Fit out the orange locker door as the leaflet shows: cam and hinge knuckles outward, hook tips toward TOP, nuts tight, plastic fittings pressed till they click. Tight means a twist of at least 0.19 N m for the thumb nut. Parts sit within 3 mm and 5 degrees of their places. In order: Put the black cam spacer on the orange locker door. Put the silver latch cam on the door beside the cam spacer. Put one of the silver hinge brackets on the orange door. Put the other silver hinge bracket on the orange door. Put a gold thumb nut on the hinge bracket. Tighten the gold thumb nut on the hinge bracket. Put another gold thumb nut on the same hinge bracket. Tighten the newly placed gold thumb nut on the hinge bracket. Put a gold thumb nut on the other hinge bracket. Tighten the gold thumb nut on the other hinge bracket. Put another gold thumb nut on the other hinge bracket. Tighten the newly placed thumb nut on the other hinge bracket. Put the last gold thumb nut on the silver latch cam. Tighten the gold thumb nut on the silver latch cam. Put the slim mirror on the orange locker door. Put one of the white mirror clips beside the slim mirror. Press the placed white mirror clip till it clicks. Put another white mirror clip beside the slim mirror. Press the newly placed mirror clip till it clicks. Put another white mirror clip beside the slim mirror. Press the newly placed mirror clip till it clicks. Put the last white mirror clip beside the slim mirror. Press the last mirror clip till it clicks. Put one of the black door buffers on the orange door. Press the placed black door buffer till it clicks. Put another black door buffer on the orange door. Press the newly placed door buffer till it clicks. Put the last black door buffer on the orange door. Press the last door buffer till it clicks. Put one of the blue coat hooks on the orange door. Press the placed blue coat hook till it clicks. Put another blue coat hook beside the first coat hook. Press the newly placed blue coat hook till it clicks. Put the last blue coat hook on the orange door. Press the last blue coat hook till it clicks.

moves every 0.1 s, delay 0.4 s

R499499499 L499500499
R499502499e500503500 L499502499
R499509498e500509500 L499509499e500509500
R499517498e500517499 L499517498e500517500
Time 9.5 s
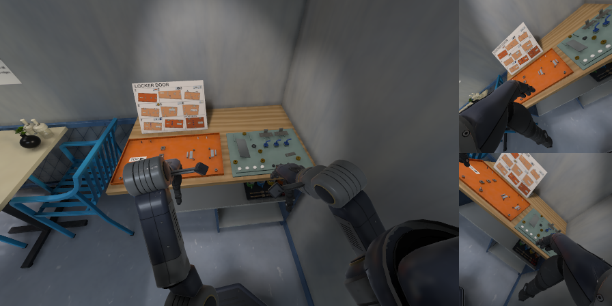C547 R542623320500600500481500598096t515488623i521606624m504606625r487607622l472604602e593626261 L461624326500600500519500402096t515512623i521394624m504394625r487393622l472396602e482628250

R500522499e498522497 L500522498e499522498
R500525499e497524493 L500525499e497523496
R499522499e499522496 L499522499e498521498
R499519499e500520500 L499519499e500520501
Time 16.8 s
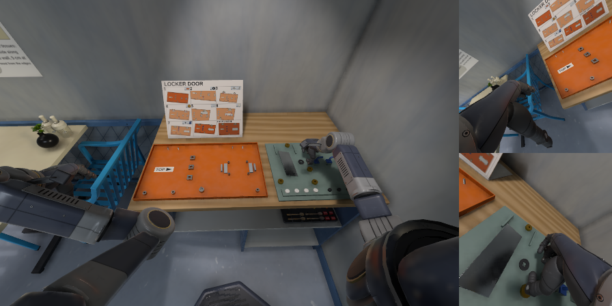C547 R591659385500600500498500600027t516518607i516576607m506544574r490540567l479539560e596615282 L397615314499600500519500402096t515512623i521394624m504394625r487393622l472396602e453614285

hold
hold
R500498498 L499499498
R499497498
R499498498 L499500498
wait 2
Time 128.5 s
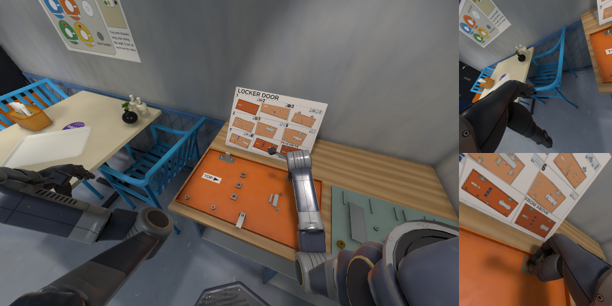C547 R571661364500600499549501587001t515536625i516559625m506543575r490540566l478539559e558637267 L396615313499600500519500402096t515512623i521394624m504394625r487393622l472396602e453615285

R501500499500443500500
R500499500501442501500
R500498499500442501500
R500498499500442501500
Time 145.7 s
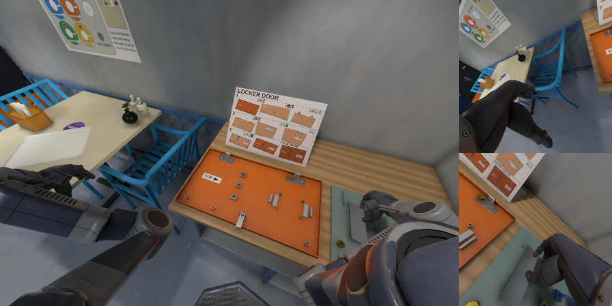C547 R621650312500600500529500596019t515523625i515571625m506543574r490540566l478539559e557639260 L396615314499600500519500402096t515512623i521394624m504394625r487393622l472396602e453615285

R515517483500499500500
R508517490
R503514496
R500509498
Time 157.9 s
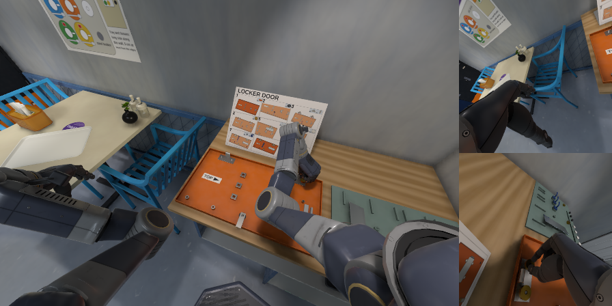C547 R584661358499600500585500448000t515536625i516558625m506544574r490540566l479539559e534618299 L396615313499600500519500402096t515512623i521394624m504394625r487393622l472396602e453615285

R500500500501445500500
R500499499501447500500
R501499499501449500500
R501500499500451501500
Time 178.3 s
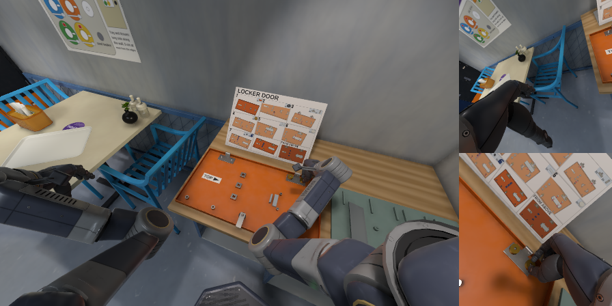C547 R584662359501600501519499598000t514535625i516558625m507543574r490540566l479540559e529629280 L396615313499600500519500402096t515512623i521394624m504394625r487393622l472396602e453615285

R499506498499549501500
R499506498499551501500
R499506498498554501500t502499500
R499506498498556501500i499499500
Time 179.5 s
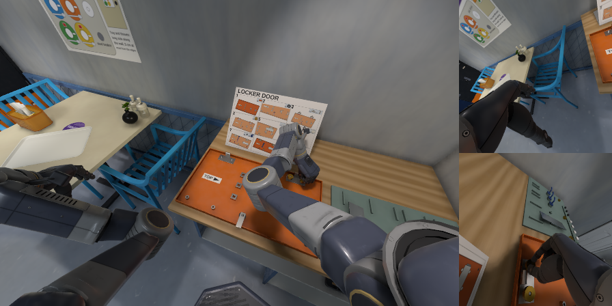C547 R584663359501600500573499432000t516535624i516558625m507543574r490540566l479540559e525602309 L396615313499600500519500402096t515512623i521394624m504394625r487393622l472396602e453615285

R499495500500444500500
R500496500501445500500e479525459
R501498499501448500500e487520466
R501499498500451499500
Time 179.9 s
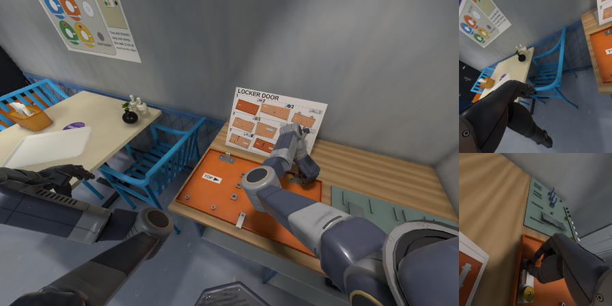C547 R584662359499600500587500451001t516535624i516559626m507543574r490540566l479540559e517606302 L396615313499600500519500402096t515512623i521394624m504394625r487393622l472396602e453615285

R501499499500453499500i500500499
R501500499500454500500i500500499
R500500499500454500500i500501500
R500500500500451500500i500501501
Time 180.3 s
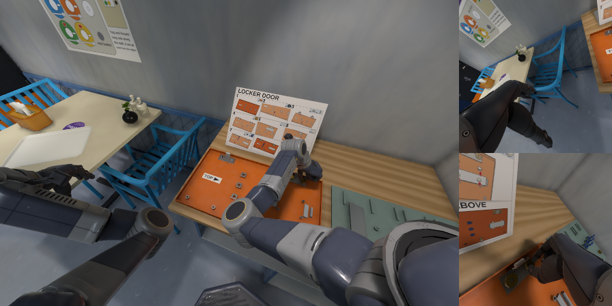C547 R584661359499600500595501530001t515535624i516558626m507543574r490540566l479540559e512616286 L396615313499600500519500402096t515512623i521394624m504394625r487393622l472396602e453615285

R499500500500449501500
R499504499500463501500
R499510498
R499509498500512501500e490499495
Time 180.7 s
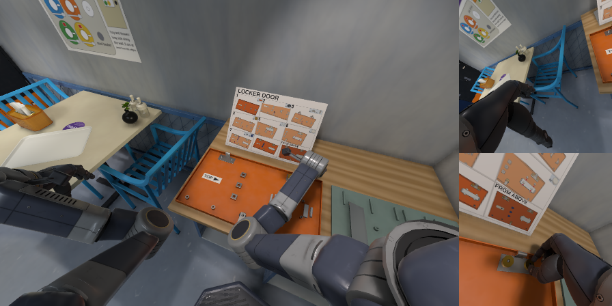C547 R584661359501600500553500585001t515535624i516558625m507543574r490540566l479540559e521625281 L396615313499600500519500402096t515512623i521394624m504394625r487393622l472396602e453615285

R498505497500537501500e472491494
R499505497499548501500t501501500
R500506498499549501500
R500506498499548501500
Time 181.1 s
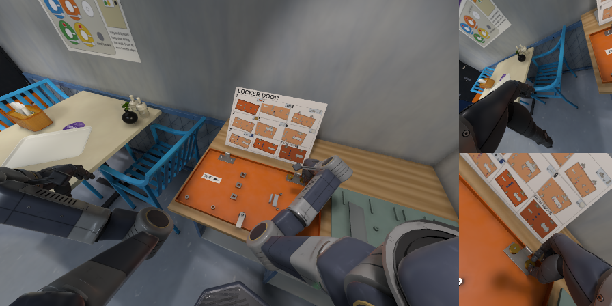C547 R584662359501600500513499599001t515535624i516558626m507543574r490540566l479540559e528628282 L396615313499600500519500402096t515512623i521394624m504394625r487393622l472396602e453615285

R499506498498547501500
R499506498498547501500
R499506497498549501500
R500506497499552501500i499499499
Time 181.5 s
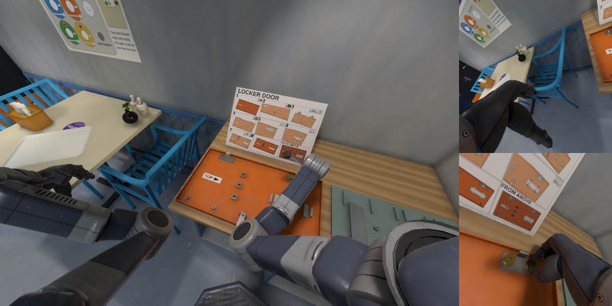C547 R584662359500600501569499572000t515535624i516558626m507543574r490540566l479540559e516622282 L396615314499600500519500402096t515512623i521394624m504394625r487393622l472396602e453615286

R500506498499554501500i499498499
R499506498499557501500
R499503498499549501500e535473539
R499498499499527501500
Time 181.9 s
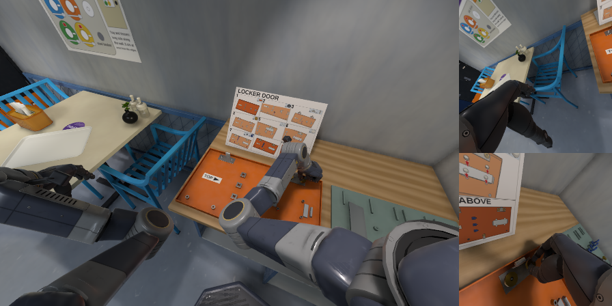C547 R584662359500600501600500500000t515536624i516559626m507543574r490540566l479540559e513609296 L396615314499600500519500402096t515512623i521394624m504394625r487393622l472396602e453615286

R499494499499499501500t499500500
R499495499500470500500
R499497498500451500500i500499500e467523464
R500497498500445500500i500500501
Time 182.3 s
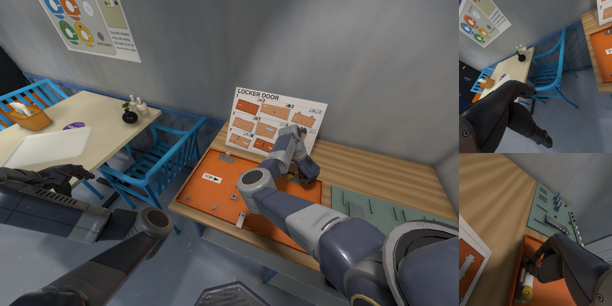C547 R584662359501600501577500436000t515536624i516558625m507543574r490540566l479540559e522601309 L396615313499600500519500402096t515512623i521394624m504394625r487393622l472396602e453615285

R501498499500446500500
R502499499500450499500e489517471
R501500499500454499500
R501500499500455500500
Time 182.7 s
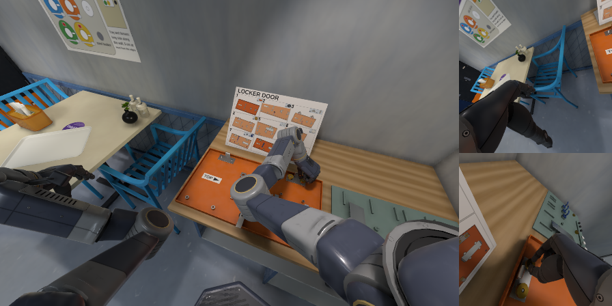C547 R584661359499600500594501467000t515536624i516557625m507543574r490540566l479540559e515605301 L396615313499600500519500402096t515512623i521394624m504394625r487393622l472396602e453615285

R501499499500455500500
R500499499500455500500
R500500500500452501500
R500501500500450501500
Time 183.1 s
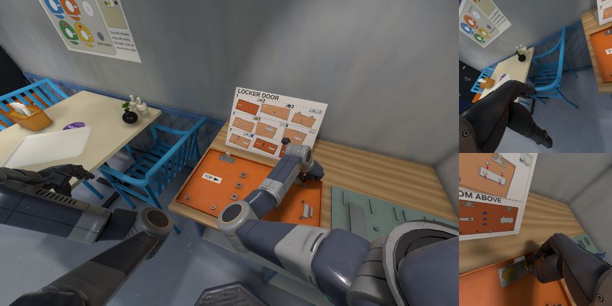C547 R584661359500600500591500542000t515536624i516558626m507543574r490540566l479540559e509614288 L396615313499600500519500402096t515512623i521394624m504394625r487393622l472396602e453615285

R499505499501465501500
R499510498
R498508498500515501500e488498495
R499505497499539501500e469488495
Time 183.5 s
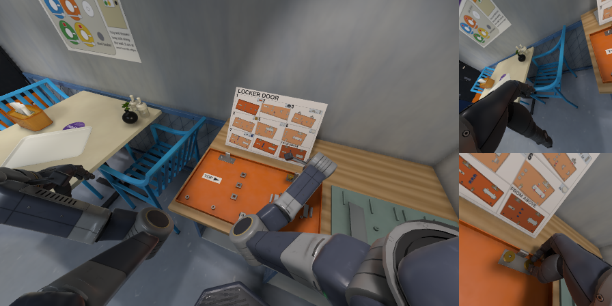C547 R584661359501600499542500591000t515536624i516558626m507543574r490540566l479540559e519623284 L396615313499600500519500402096t515512623i521394624m504394625r487393622l472396602e453615285

R499505497499548501500t501500500i500501499e463480500
R500506497499548500500e467474507
R500506498498546501500e475473513
R499506498498545501500
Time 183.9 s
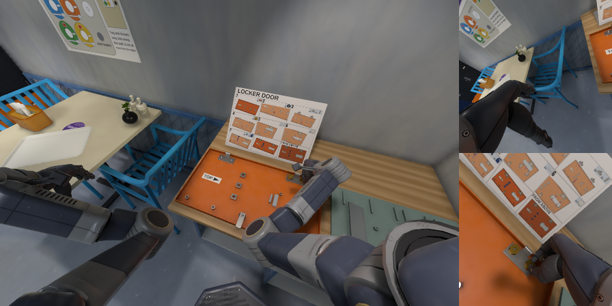C547 R584662359500600501531499595000t514536624i516557626m507543574r490540566l479540559e519624283 L396615313499600500519500402096t515512623i521394624m504394625r487393622l472396602e453615286

R499505498499546501500t501499501
R499505498499547501500
R500505498499550501500t501498501
R500505498499554500500
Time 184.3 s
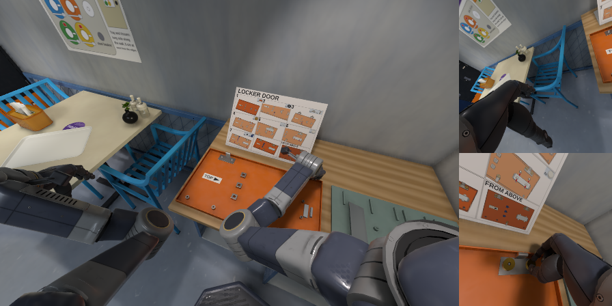C547 R584663359500600501581499559000t515536624i516559625m507543574r490540566l479540559e510615286 L396615314499600500519500402096t515512623i521394624m504394625r487393622l472396602e454615285

R499506498499557501500i499498501e534475543
R499505498499551501500t500497501e538475540
R499505498499529501500i500498500
R499505498499509501500
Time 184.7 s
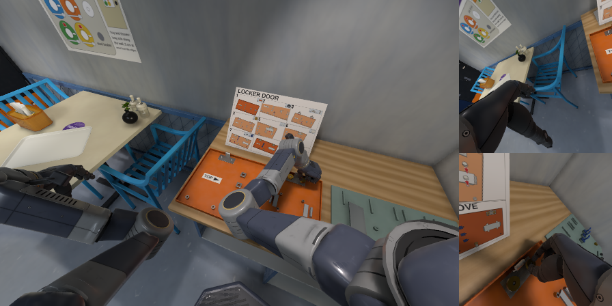C547 R584663359500600501600500492000t515537624i516559625m507543574r490540566l479540559e511607297 L396615314499600500519500402096t515512623i521394624m504394625r487393622l472396602e453615286

hold
Rt499498500
R499503499499494501500i499500500
R499499500499472501500
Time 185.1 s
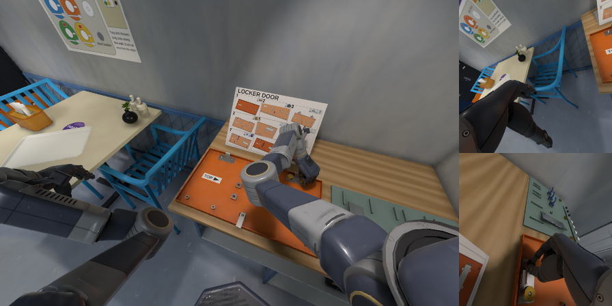C547 R584662359501600501573500432000t516535625i516557626m507543574r490540566l479540559e523598311 L396615313499600500519500402096t515512623i521394624m504394625r487393622l472396602e453615285

R499495500500452500500t498498500e463519465
R499495499501445500500e465519461
R500496499500447499500t500501500e476518465
R501498499500451499500e490524468
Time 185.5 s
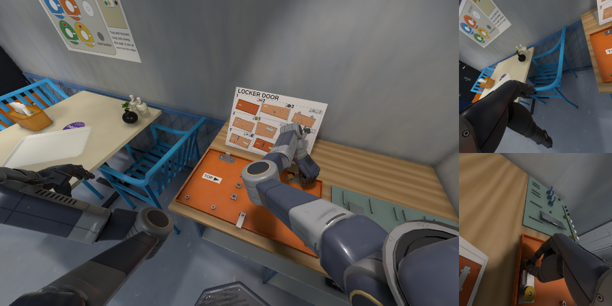C547 R584662359500600500575500434000t516535625i516558625m507543574r490540566l479540559e523598310 L396615313499600500519500402096t515512623i521394624m504394625r487393622l472396602e453615286

R501499499500454500500
R501499499500455500500t500501500i500501500e507522480
R501500499500455500500
R500500500501455500500
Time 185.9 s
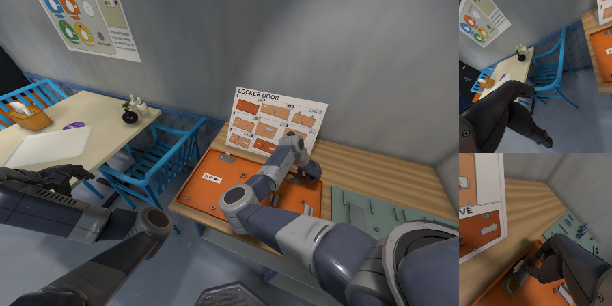C547 R584661359500600500599500514002t515534625i516558626m507543574r490540566l479540559e509610291 L396615313500600500519500402096t515512623i521394624m504394625r487393622l472396602e453615285

R500500500501453500500
R500500500500449500500
R499504499500461501500e529510507
R499510498500482501500
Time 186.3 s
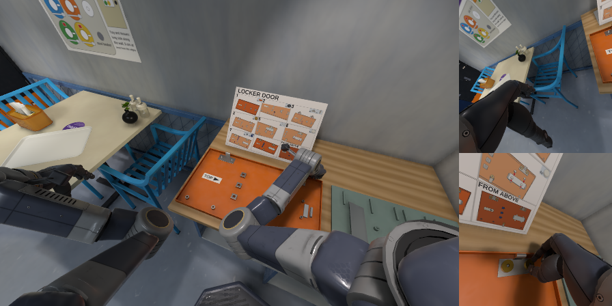C547 R584661359500600500568500573001t515535625i516558626m507543574r490540566l479540559e514620284 L396615313499600500519500402096t515512623i521394624m504394625r487393622l472396602e453614285

R498509498500509501500
R499505497499535501500e474491493
R499505498499548501500e463481499
R499505498499548501500t502499500i500499500e465475506
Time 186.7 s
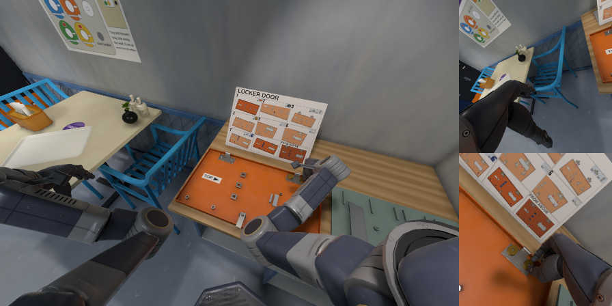C547 R584662359501600500514500599001t515535625i516558626m507543574r490540566l479540559e525626285 L396615313499600500519500402096t515512623i521394624m504394625r487393622l472396602e453615285

R499506498499546501500
R499506498499546501500
R499506498499545501500i500499500
R499506498498546501500
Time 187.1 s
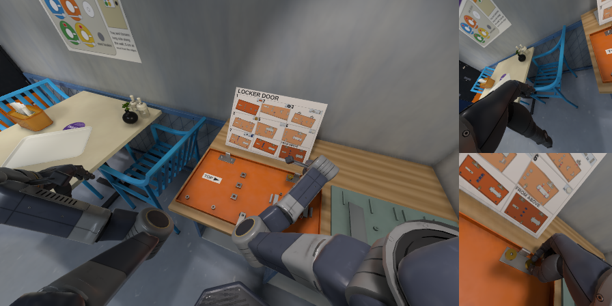C547 R584663359500600501561499580000t514536624i516559626m507543574r490540566l479540559e513619285 L396615314499600500519500402096t515512623i521394624m504394625r487393622l472396602e453615286

R499506498498550501500i500498500
R499506498499553500500
R499506498499556500500
R499506498499554501500i500498499e540474542
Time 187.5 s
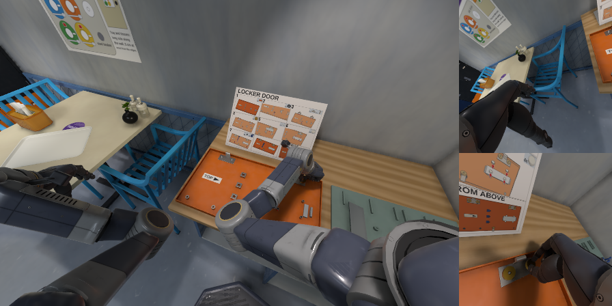C547 R584663359500600501597500524001t515536624i516559626m507543574r490540566l479540559e509609293 L396615314499600500519500402096t515512623i521394624m504394625r487393622l472396602e453615286

R499505498499534501500
hold
R498504498500503501500
hold
